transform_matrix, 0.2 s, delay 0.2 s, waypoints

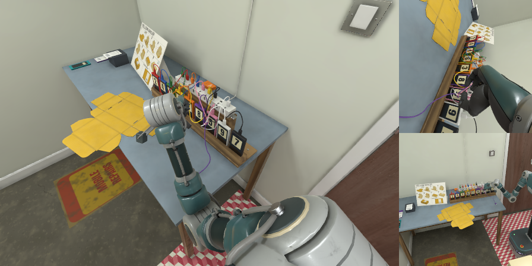R 505 -339 1000, -14 -58 -80, 97 -23 0, 6, tips 18 32 107, 18 62 108, 6 43 75, -10 40 66, -22 40 59. Base. Head -41 46. Camera 114 -55 1444, 52 -45 -72, -66 -75 0
matrix: 0.186 0.973 -0.138 0.505 0.781 -0.232 -0.580 -0.339 -0.596 0.000 -0.803 1.000; gripper: 0.006; thumb: 0.018 0.032 0.107; index: 0.018 0.062 0.108; middle: 0.006 0.043 0.075; ring: -0.010 0.040 0.066; little: -0.022 0.040 0.059
base: 0.000 0.000 0.000
head: -0.719 0.806

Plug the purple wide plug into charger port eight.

matrix: -0.028 1.000 -0.001 0.456 1.000 0.028 0.010 -0.298 0.010 -0.001 -1.000 0.928; gripper: 0.007; thumb: 0.018 0.031 0.107; ring: -0.010 0.041 0.066; little: -0.021 0.039 0.058
base: 0.000 0.000 -0.001
